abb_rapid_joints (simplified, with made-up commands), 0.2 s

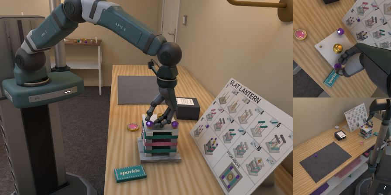R joints -23 45 69 65 -41, 589 212 162, -27 -54 -80, 36 71 -60, 23, tips 15 28 125, 22 66 126, 4 65 125. Torso joints 615. Base. Camera 1082 -292 545, -67 63 -39, 67 74 5
MoveAbsJ [-22.8,45.4,69.3,65.4,-40.7], v10, fine, tool0;
g_MoveTo 22.5;
Set_thumb [14.9,27.8,124.7];
Set_index [21.5,65.7,125.8];
Set_middle [4.1,64.9,125.1];
Set_torso [615.0];
Set_base [0.0,0.0,0.0];

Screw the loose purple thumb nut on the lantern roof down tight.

MoveAbsJ [-23.8,44.4,71.0,64.7,-53.7], v40, fine, tool0;
Set_thumb [14.8,27.0,124.7];
Set_index [21.5,65.8,125.8];
Set_middle [4.2,64.9,125.1];
